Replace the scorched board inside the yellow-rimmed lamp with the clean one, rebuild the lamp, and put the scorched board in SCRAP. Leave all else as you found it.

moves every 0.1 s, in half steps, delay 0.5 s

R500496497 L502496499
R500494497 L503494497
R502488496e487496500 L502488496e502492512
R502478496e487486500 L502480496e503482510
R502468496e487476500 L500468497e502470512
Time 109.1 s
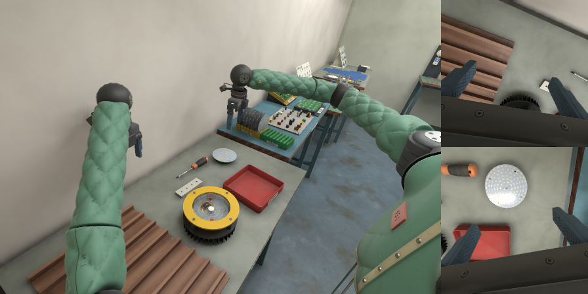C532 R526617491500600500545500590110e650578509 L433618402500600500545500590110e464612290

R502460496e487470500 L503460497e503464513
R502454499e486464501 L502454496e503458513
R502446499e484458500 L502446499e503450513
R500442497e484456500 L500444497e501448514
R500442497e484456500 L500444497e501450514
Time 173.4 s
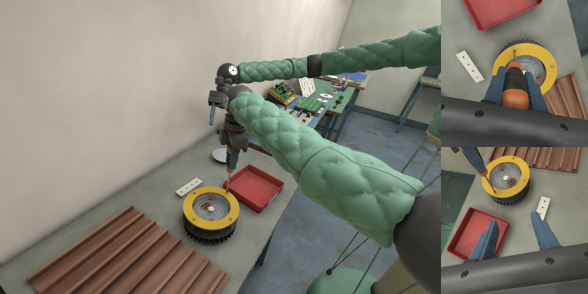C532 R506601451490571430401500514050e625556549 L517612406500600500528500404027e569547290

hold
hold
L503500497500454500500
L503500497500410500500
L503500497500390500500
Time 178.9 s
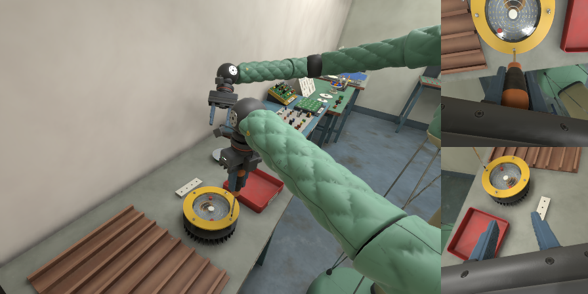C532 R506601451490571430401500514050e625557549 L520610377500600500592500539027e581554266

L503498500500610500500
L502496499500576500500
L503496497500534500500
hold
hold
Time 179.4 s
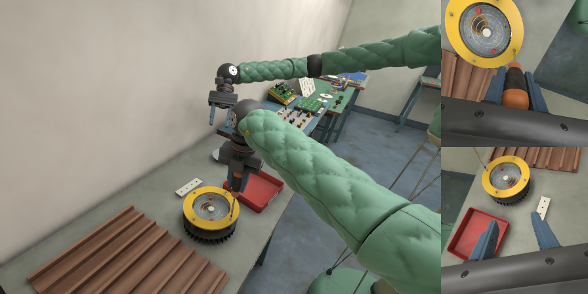C532 R506601451490571430401500514050e625556549 L520611377500600500587500450027e579548265

L502502499500500500500
L500508500
L500510500500498500500
L502508499501492502500
L503504497501478502500
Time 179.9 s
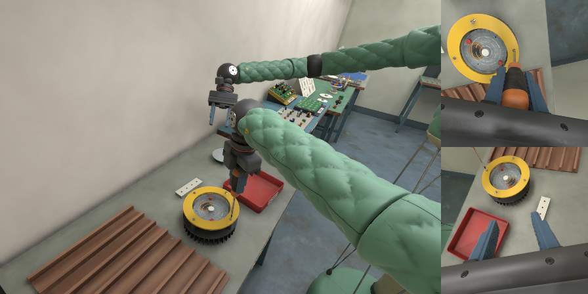C532 R506601451490571430401500514050e625556549 L520611377500600500548500412027e578544265

L503504497501462502500
L503502497501434502500e500518513
L503502497501408502500
L503502497501394502500
L503502497501392502500
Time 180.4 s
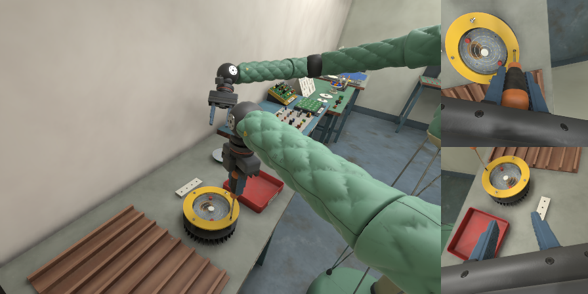C532 R507601451490571430401500514050e625556549 L520613377500600499554499416027e578545265

L503502497501392502500e506532513
L503502497503390500500
L503502497503392500500
L503502497502390499500
L503502497500392500500e507534515
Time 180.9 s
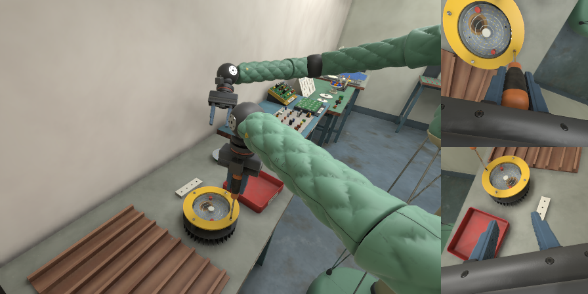C532 R506601451490571430401500514050e624556549 L520613377500600499598500478027e580551266

L504502499501390502500
L504502499501390502500
L503502497503392500500e511538520
L503502497502390499500
L503502497500388500500
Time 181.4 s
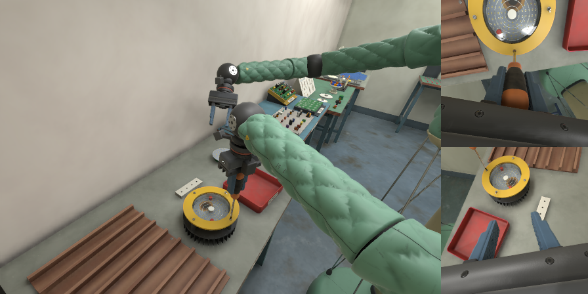C532 R506601451490571430401500514050e624557549 L520613377500600500573500568027e583559267

L504502499500390500500e512542524
L503502497503392500500
L503502497503390500500
L503502497502390499500e513542528
L502502499500390500500
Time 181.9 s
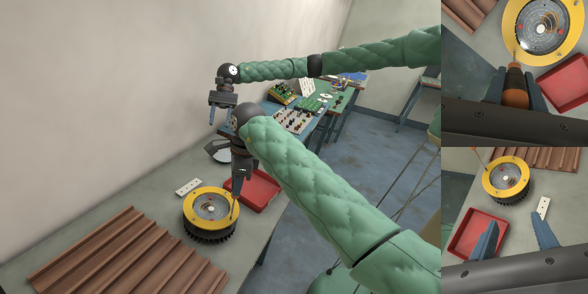C532 R506601451490571430401500514050e624556549 L520613377500600499483501599027e586568269

L502502499500390500500
L503502497502388499500
L503500497503400500500e515542531
L503492497503438500500
L503484497502488499500
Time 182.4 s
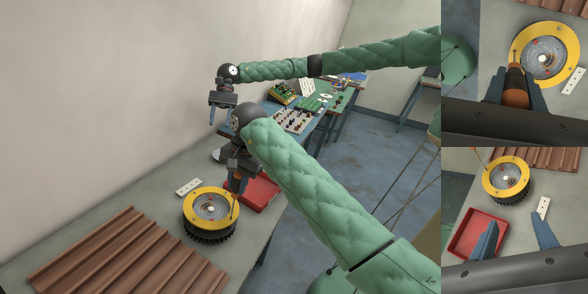C532 R506601451490571430401500514050e624556549 L520613377500600500414500551027e590576272

L503482497500544500500
L503490497500586500500
L503496497500606500500e475452485
L502496496500610500500
L503496497500610500500
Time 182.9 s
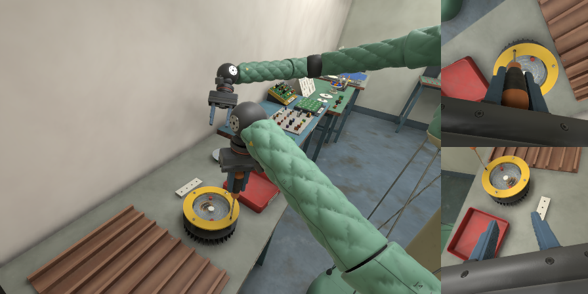C532 R506601451490571430401500514050e624557549 L520612377500600500402500479027e594585278

L503498497502608499500
L500494497502608499500e477458493
L503496497500608500500
L503496497500608500500
L503496497500610500500
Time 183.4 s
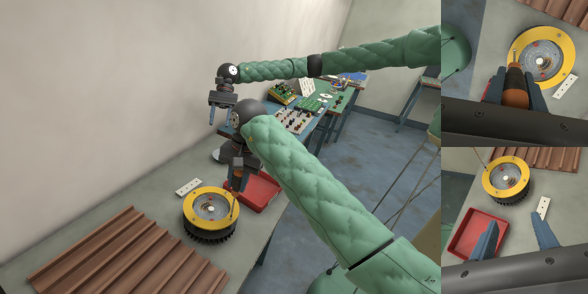C532 R506601451490571430401500514050e625556549 L520611377500600500423500563027e589575272

L503496497502610499500e480462501
L502496496500608500500
L500496497500610500500
L502496499500608500500
L502496499500608500500e482470507
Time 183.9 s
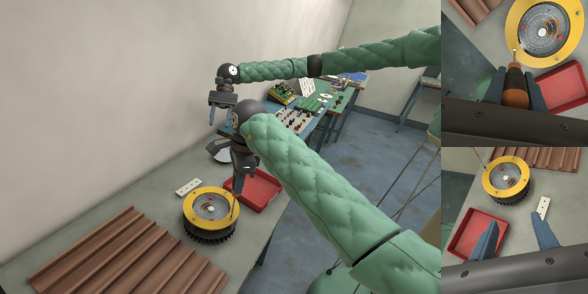C532 R506601451490571430401500514050e625556549 L520611377500600500511500599027e585565268

L502496496500602500500
L502496496500564500500
L503496497
L502496499500504500500
hold
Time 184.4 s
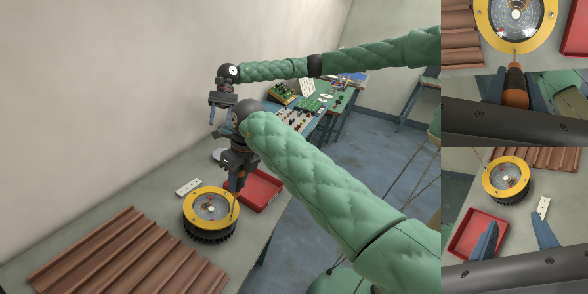C532 R506601451490571430401500514050e625556549 L520611377500600500589500545027e582555266

hold
L502506499500496500500
L502514499500490500500
L503512497501478502500
L503502497501464502500
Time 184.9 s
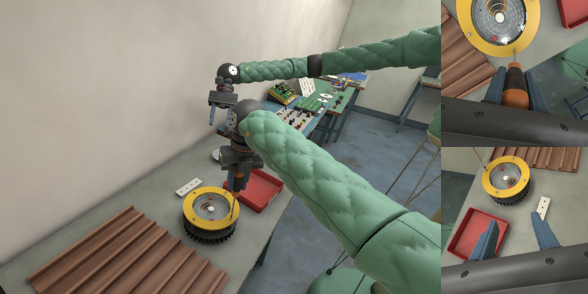C532 R506601451490571430401500514050e625556549 L520611377500600500598500518027e581553266

L503502497500438500500e501520514
L502502499500410500500
L503502497500396500500
L503502497501394502500
L503502497501394502500e508534517
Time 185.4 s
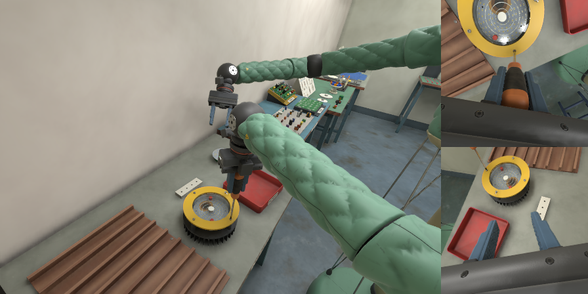C532 R507601451490571430401500514050e625556549 L520613377500600500594500533027e582555266

L503502497500394500500
L504502499500394500500
L504502499500394500500
L503502497500394500500e512538524
L503502497500394500500
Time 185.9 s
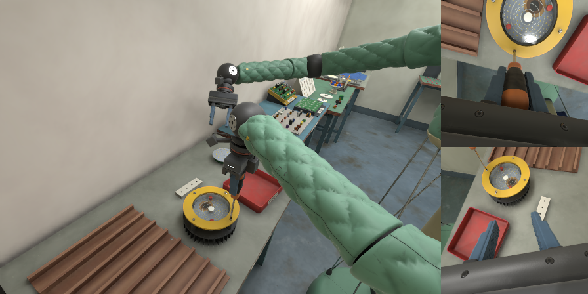C532 R506601451490571430401500514050e624557549 L520613377500600500535500594027e584563268

L503502497500392500500
L503502497500392500500e513542528
L503502497500394500500
L503502497500394500500
L503502497500394500500e515546534
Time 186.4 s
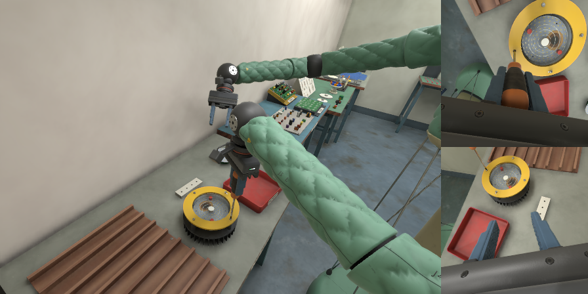C532 R506601451490571430401500514050e624556549 L520613377500600500445500583027e588572271

L503500497500402500500
L503492497500440500500
L503484497500488500500
L503482497502544499500
L503490497502586499500e474456487
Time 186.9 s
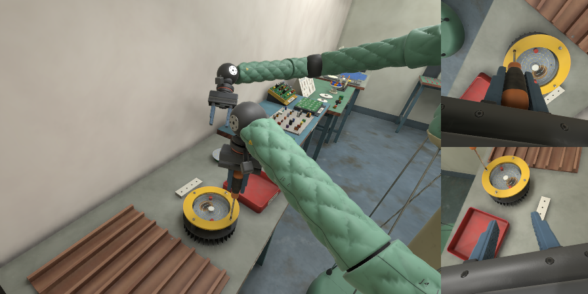C532 R506601451490571430401500514050e624557549 L520613377500600500400500503027e593583276

L503496497500604500500e473450483
L500496497500610500500
L502496499502610499500
L502496499502610499500e477458490
L503496497500610500500
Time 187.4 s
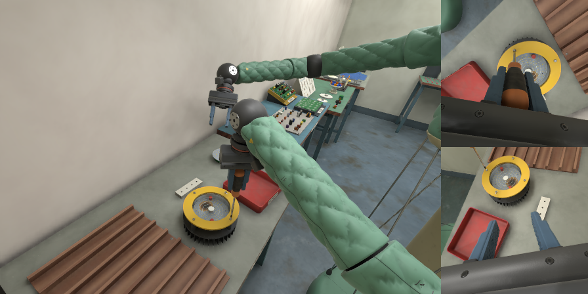C532 R506601451490571430401500514050e624557549 L520611377500600500400500508027e592582276

L503496497500610500500
L503496497500610500500
L502494496500610500500e480462498
L503496497502610499500
L500496497502610499500
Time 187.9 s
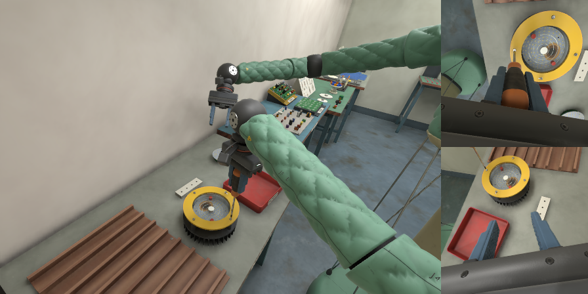C532 R506601451490571430401500514050e625557549 L520611377500600500452500588027e587570270

L502498499500608500500e483468504
L502496499500610500500
L502494499500610500500
L502496496500608500500
L502496496500608500500e485470504
